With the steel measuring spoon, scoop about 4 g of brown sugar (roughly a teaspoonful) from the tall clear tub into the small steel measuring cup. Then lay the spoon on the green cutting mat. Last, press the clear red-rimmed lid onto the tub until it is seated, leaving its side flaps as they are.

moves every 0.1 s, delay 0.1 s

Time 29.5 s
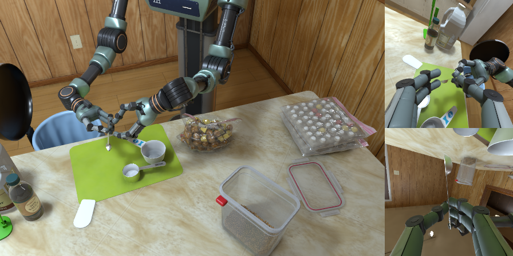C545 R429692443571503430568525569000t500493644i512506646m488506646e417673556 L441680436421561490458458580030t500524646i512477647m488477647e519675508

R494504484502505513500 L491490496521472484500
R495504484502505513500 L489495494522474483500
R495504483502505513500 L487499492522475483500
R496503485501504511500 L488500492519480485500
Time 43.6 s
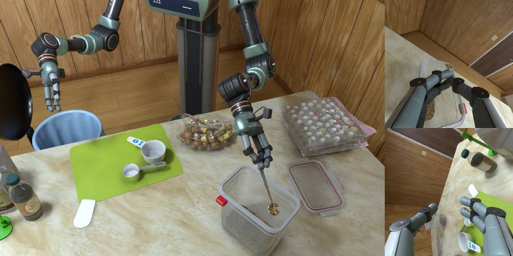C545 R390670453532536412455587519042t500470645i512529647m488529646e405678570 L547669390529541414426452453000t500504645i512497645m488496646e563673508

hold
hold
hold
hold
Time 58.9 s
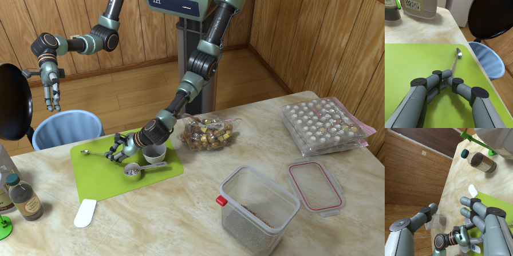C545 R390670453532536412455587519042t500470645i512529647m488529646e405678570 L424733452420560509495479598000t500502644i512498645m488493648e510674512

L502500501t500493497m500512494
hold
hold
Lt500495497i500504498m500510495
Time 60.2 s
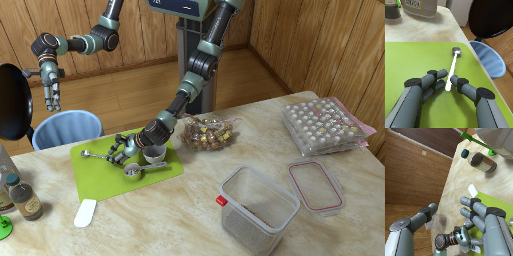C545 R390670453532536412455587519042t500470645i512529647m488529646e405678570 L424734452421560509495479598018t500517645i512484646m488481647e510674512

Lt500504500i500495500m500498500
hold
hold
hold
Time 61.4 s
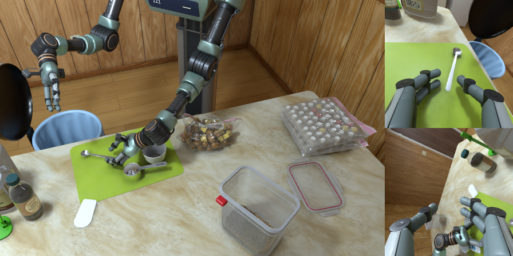C545 R390670453532536412455587519042t500470645i512529647m488529646e405678570 L425732452421560509495479598030t500524645i512477646m488477647e511675514

L513473500
L512466500
L511463500
L509468500
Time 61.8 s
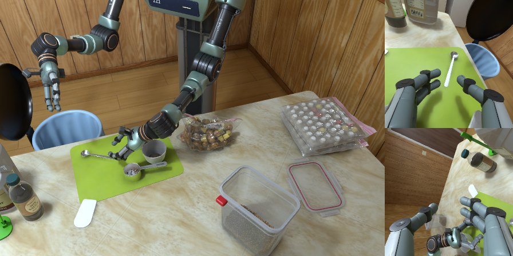C545 R390670453532536412455587519042t500470645i512529647m488529646e405678570 L430720452421560508495479598030t500524645i512477646m488477647e515679517

L506479500
L503489500
L502496501
hold
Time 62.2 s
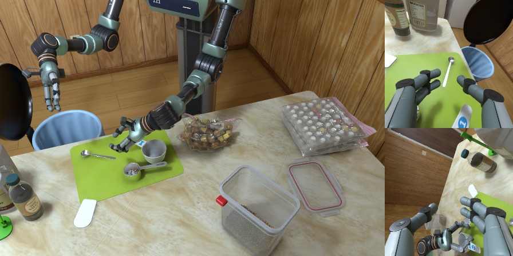C545 R390670453532536412455587519042t500470645i512529647m488529646e405678570 L432713451421560509495479598030t500524645i512477646m488477647e516679517

hold
L500499501t500501500
Lt500508502i500493502m500493502
Lt500520505i500478504m500478504
Lt500539503i500460502m500460502
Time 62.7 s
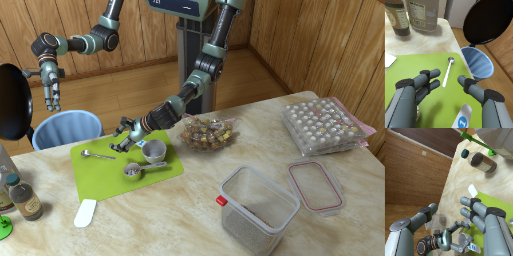C545 R390670453532536412455587519042t500470645i512529647m488529646e405678570 L432713451421560509495479598043t500531647i512471648m488470649e516679517

Lt500543499i500458499m500458499
Li500471497m500471497
Lt500517496i500483496m500483496
Lt500507498i500492498
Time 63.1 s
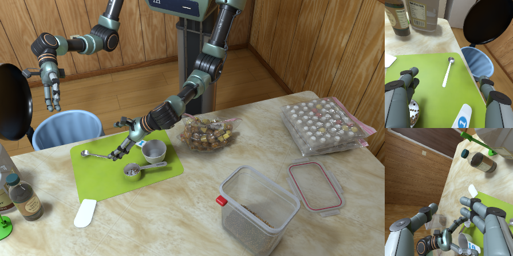C545 R390670453532536412455587519042t500470645i512529647m488529646e405678570 L432713451421560509495479598125t500572647i512431648m488430648e515679517

hold
L502499501t500502499
L507498500500498500500
L515496499502497501500t500496500i500505500m500504500
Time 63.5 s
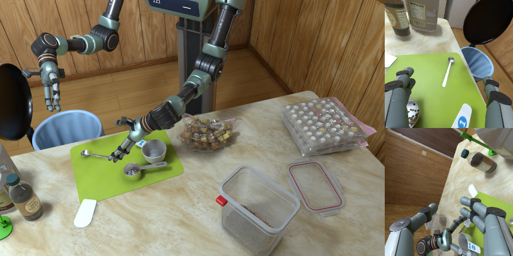C545 R390670453532536412455587519042t500470645i512529647m488529646e405678570 L433713451421560508494479598126t500575646i512426647m488427647e516680517

L526494498503494501500t500488500i500512500m500512500
L537492497504492501500m500512500
L549492496506490501500t500490499i500510499m500511499
L556492495508488501500t500493499i500510499m500511499
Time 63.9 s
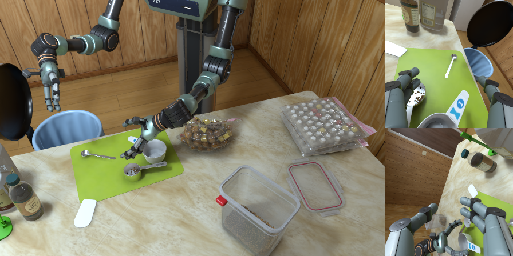C545 R390670453532536412455587519042t500470645i512529647m488529646e405678570 L447710450419559503484473595107t500563646i512438647m488439647e528684520

L559494496508487500500t500494500i500511500m500512500
L557496498508487498500t500494500i500512500m500513500
L557498498508487496500t500494500i500513499m500513496
L558500499509487495500t500493500i500512495m500512492
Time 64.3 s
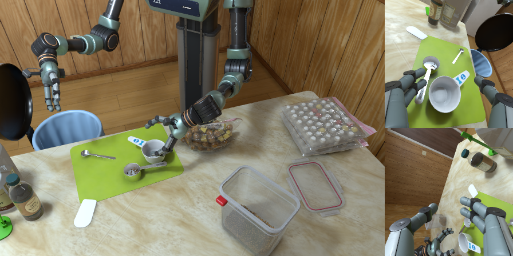C545 R390670453532536412455587519042t500470645i512529647m488529646e405678570 L471708448421561494465463586086t500556646i512452646m488454646e551685523

L558503499509487494500t500492500i500512490m500514486
L557505499509487493500t500491500i500513486m500512488
L558506499510487491500t500491496i500511488m500511491
L559507499510486489500t500490492i500510493m500503496
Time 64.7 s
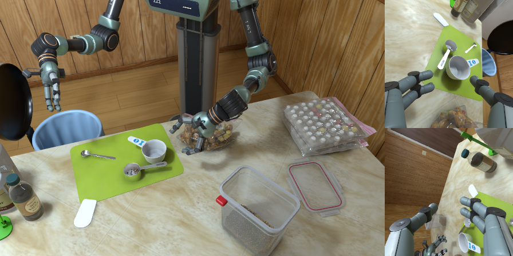C545 R390670453532536412455587519042t500470645i512529647m488529646e405678570 L496711447430570489446457572060t500546645i512468633m488470632e574678524

L557508497509486488500t500490489i500503497m500502499
L555509496509486487500t500487487i500503499m500502500
L555509495509486487500t500489490i500502500
L556510495510486487500t500492494
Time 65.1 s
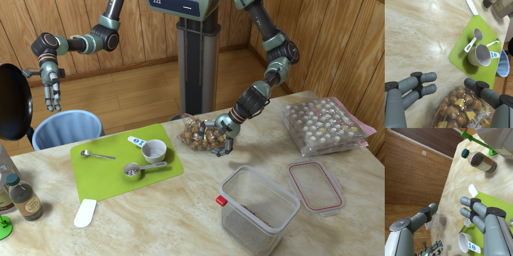C545 R390670453532536412455587519042t500470645i512529647m488529646e405678570 L517714445444582487427459556044t500533633i512472630m488472631e586670523

L554511494509486487500t500502504i500503499m500503499
L554511493509485486500t500506504i500501500m500501500
L555512493509484486500t500498499
L557512493509483486500
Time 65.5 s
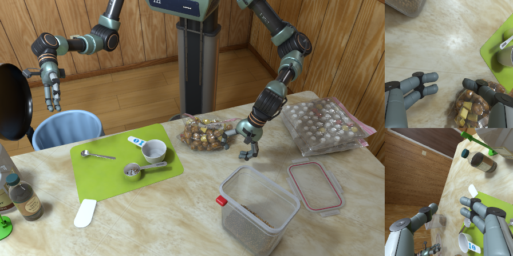C545 R390670453532536412455587519042t500470645i512529647m488529646e405678570 L543720442465593489409470530041t500533633i512475630m488474630e596659521

L556511493508483486500
L555509493507483486500
L555508493507483486500t500499500
L556508493507482487500
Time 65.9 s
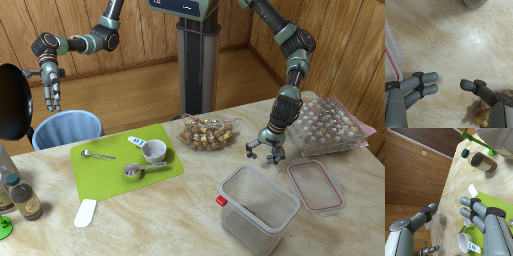C545 R390670453532536412455587519042t500470645i512529647m488529646e405678570 L565725439484598493401484507036t500527629i512474631m488474631e597657519

L551507494505484488500
L543505495504486490500
L532503497503490492500
L521501499502493494500
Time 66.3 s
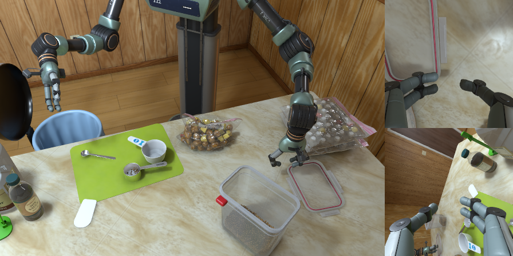C545 R390670453532536412455587519042t500470645i512529647m488529646e405678570 L587728436501600500402501483036t500527630i512474631m488474631e593657515

L510499501
hold
hold
L499499501
L499500501
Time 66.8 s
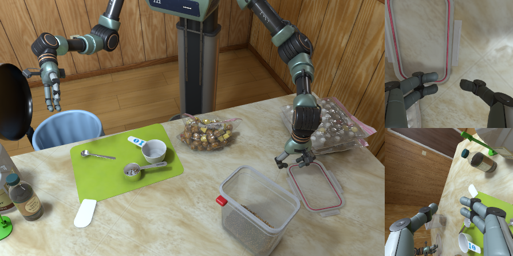C545 R390670453532536412455587519042t500470645i512529647m488529646e405678570 L589728436504600501402504480036t500527630i512474631m488474631e593657514

L499504501t500499500m500501500
L499510501
L498519502
L498524502
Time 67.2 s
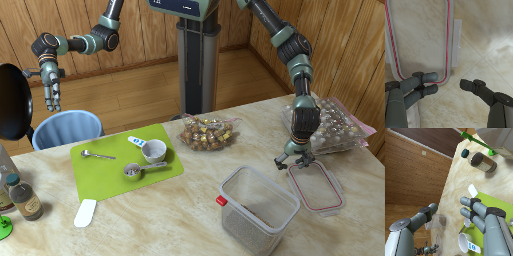C545 R390670453532536412455587519042t500470645i512529647m488529646e405678570 L589732436504600501402504480035t500526630i512474631m488475631e591660514

L498524502
L499518501
L500511501
L500505502
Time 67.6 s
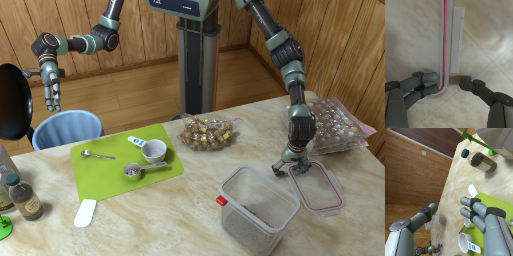C545 R390670453532536412455587519042t500470645i512529647m488529646e405678570 L589741436504600501402504480034t500526630i512474631m488475631e586663513

L500501502
Li500500501
Lm500499501
Lt500496500i500503501m500503501
Lt500495500i500504501m500504501
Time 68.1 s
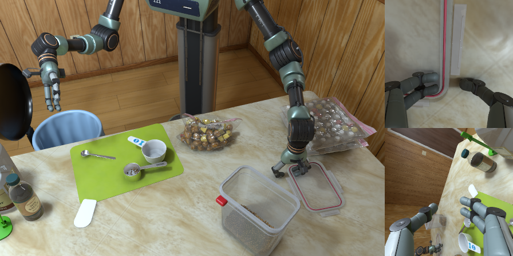C545 R390670453532536412455587519042t500470645i512529647m488529646e405678570 L589741436504600501402504480034t500526630i512475630m488476630e586663513

Li500504501m500504501
Lt500497500i500505501m500504501
Lt500498500i500505501m500505501
Lt500498500
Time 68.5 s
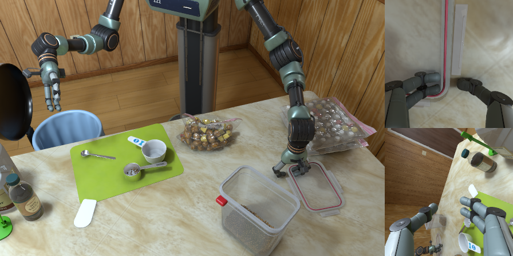C545 R390670453532536412455587519042t500470645i512529647m488529646e405678570 L589741436504600501402504480025t500521630i512479630m488480630e586663513

Lt500497499i500505500m500505500
Lt500497500i500505500m500505500
Lt500497500i500505500m500505500
Lt500497500i500504500
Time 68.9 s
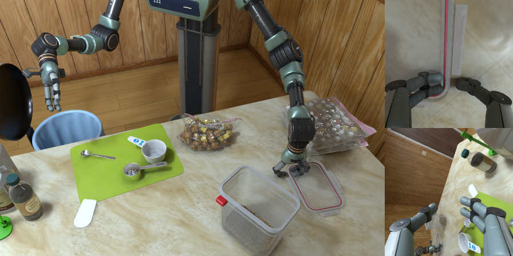C545 R390670453532536412455587519042t500470645i512529647m488529646e405678570 L589741436504600501402504480017t500518629i512484630m488484630e586663513

Lt500496500i500504501m500504501
Lt500496500i500504501m500504501
Lt500496500i500504501m500504501
Lt500496500i500504501m500504501
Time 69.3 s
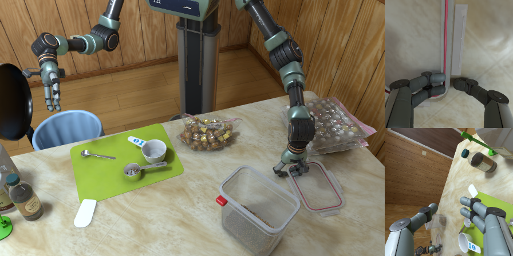C545 R390670453532536412455587519042t500470645i512529647m488529646e405678570 L589741436504600501402504480009t500514630i512488630m488489630e586663513

Lt500496500i500505501m500504501
Lt500496500m500504501
Lt500496499i500505500m500505500
Lt500499498i500501499m500501499
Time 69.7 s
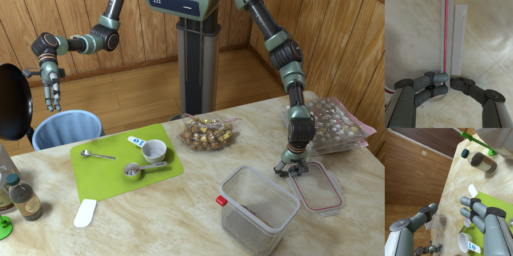C545 R390670453532536412455587519042t500470645i512529647m488529646e405678570 L589741436504600500402504480001t500510630i512492631m488492630e586663513

Lt500494495i500504497m500504497
Lt500490492i500507495m500507495
Lt500489492i500508495m500508495
Lt500490493i500509496m500508496
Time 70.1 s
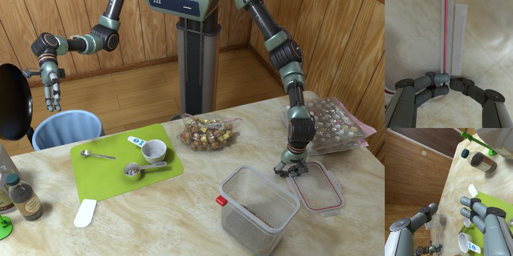C545 R390670453532536412455587519042t500470645i512529647m488529646e405678570 L589742436504600501402504480000t500509628i512493629m488494629e586663513

Lt500490494
Li500508497m500508497
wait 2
L499498502
L499496502
L499493501
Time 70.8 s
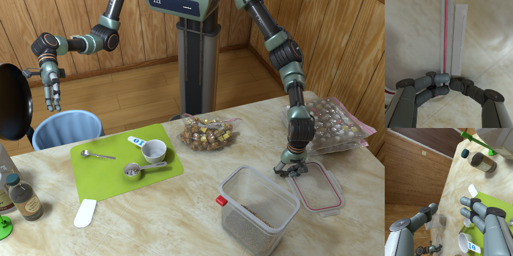C545 R390670453532536412455587519042t500470645i512529647m488529646e405678570 L589741436504600501402504480000t500509629i512494629m488494629e586663513

L500488501
L500483502t500489493i500509496m500509496
L500478502
L500473501
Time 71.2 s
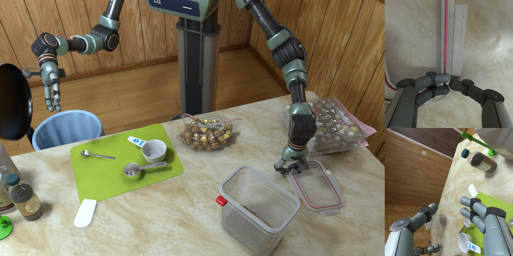C545 R390670453532536412455587519042t500470645i512529647m488529646e405678570 L589735436504600501402504480000t500509629i512494630m488494630e590661514

L500470501
L500473501
L500479502
L500487502
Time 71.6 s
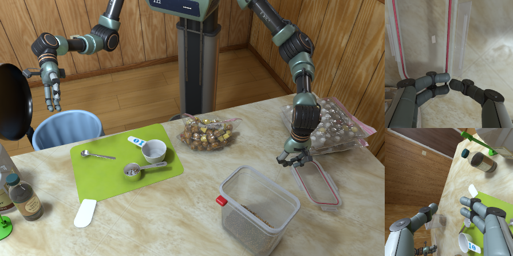C545 R390670453532536412455587519042t500470645i512529647m488529646e405678570 L589725436504600500402504480000t500509629i512494630m488494631e595655514

hold
hold
hold
hold
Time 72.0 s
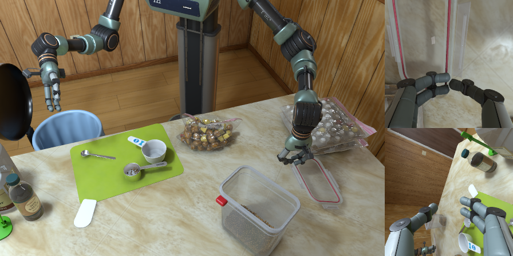C545 R390670453532536412455587519042t500470645i512529647m488529646e405678570 L589724436504600501402504480000t500509629i512494630m488494631e595655514

hold
L499498501
Li500509493m500509493
hold
hold
